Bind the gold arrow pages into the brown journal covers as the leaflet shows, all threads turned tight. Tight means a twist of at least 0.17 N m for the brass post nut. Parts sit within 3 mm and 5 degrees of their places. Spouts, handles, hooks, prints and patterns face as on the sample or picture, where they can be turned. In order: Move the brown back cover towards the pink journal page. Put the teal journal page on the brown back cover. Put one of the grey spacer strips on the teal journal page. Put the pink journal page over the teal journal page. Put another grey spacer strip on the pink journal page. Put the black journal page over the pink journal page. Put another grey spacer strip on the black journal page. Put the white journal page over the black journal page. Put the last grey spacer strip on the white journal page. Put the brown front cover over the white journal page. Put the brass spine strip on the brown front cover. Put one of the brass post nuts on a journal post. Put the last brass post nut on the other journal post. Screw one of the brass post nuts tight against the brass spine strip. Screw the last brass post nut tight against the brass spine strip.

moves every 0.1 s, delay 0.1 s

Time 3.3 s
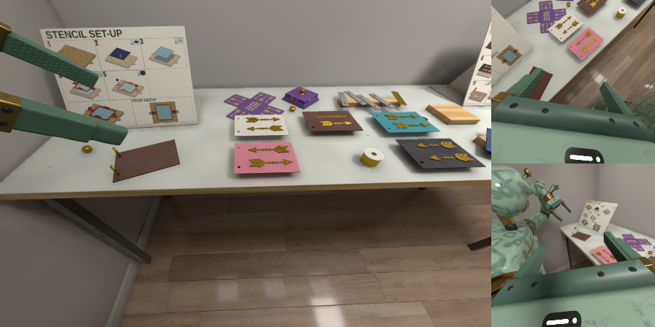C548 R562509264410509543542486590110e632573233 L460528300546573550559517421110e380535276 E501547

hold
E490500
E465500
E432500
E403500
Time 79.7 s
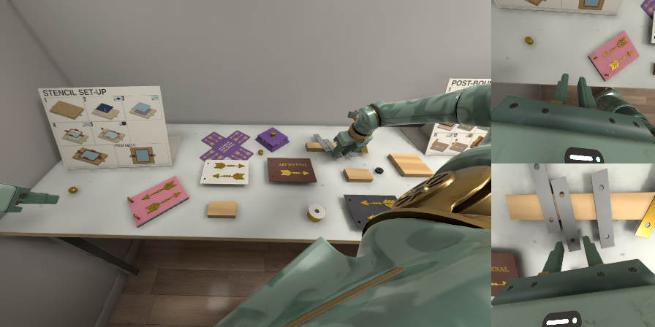C548 R599627381496597524598500518037e615533310 L384595308509588547598500481019e377556211 E466547

hold
R500499500500500500463
hold
hold
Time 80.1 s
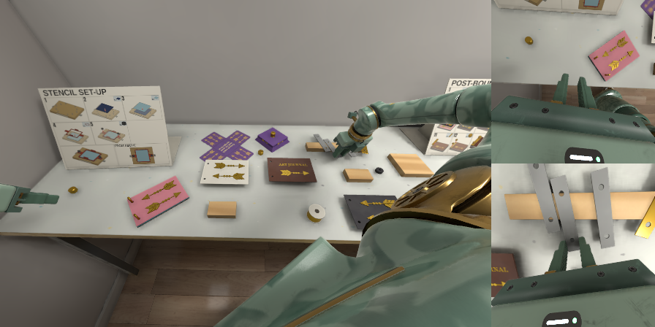C548 R599627381496597524598500518022e615533310 L384595308509588547598500481019e377556211 E466547

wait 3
R500490500
R498479499
R486475494500499500500
R471479488500498500500
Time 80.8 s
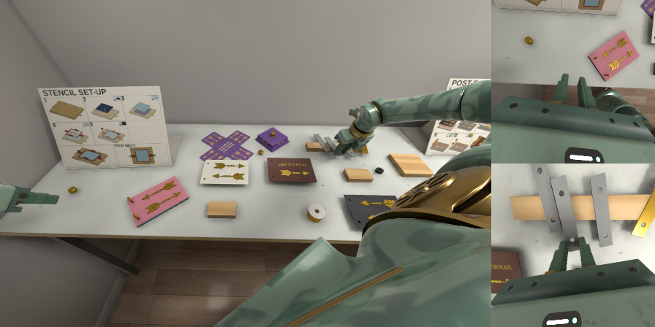C548 R598621381496597524598499518022e615528308 L384595308509588547598500481019e377556211 E466547

R459487483500497500500
R452495480500496500500
R449499479500496500500
R449500479499496501500
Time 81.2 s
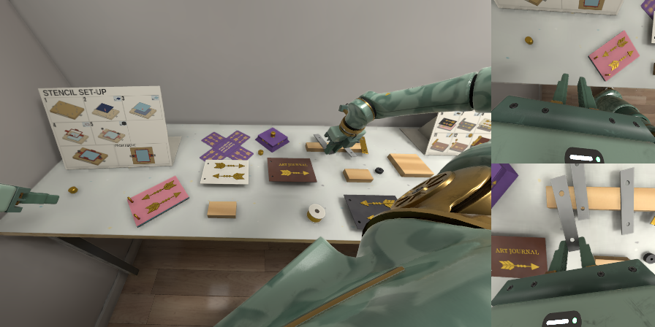C548 R580617374496597524597499523022e614525309 L384595308509588547598500481019e377556211 E466547

R449500480500496501500
R448500479500496500500
R448500479500496500500
R448500479500496501500
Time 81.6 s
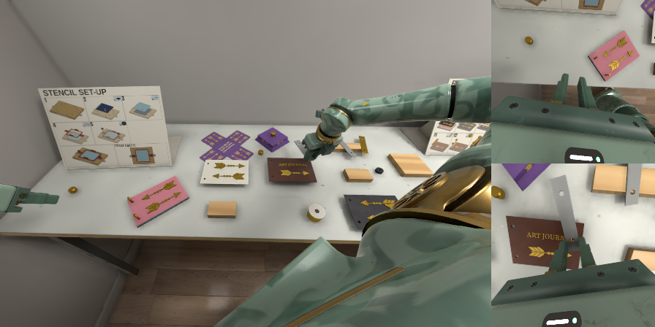C548 R558617365494597523596499528022e613538312 L384595308509588547598500481019e377556211 E466547

R449499480500496501500
R448499480500496500500
R448499480500496500500
R448499479500496500500
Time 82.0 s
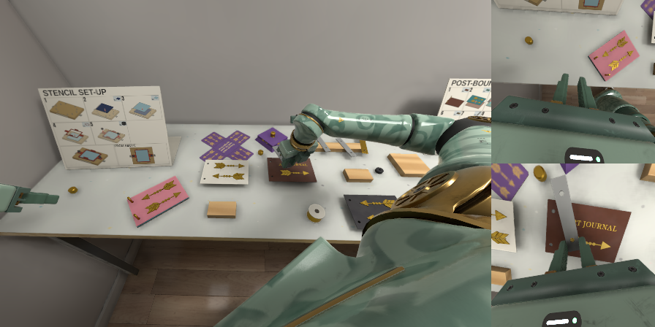C548 R535617356492597523594500534022e604563316 L384595308509588547598500481019e377556211 E466547

R448499479500496500500e461527519
R449500479500496500500e459515522
R450500479500496500500e458506524
R450499479500496500500e455500524
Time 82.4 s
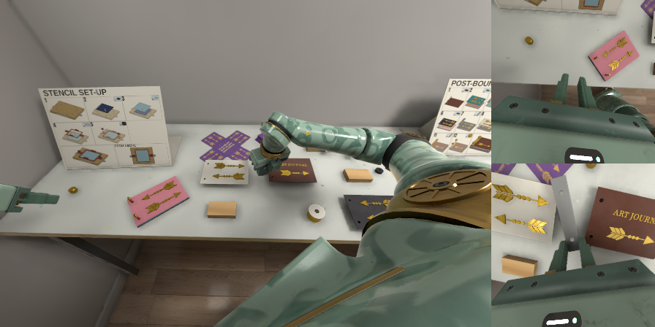C548 R513618348491597522592499539022e587571326 L384595308509588547598500481019e377556211 E466547

R449499479500496500500e453496522
R449499479500496500500e451493519
R450500478500496501500e449490516
R450500479500496501500e447488513
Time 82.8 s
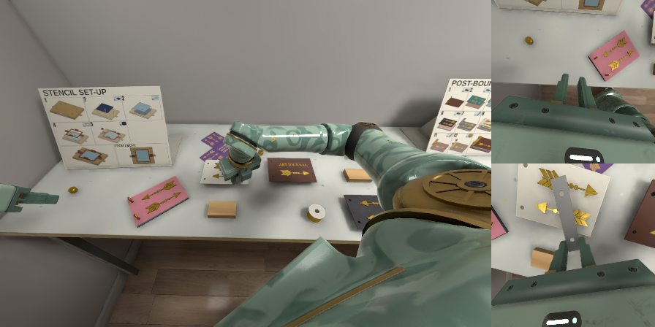C548 R491618339490597522590499544022e565568334 L384595308509588547598500481019e377556211 E466547

R450500479500496500500e446485510
R450499479500496500500e445483506
R450499479500496501500e446481501
R450499479500496501500e446481497
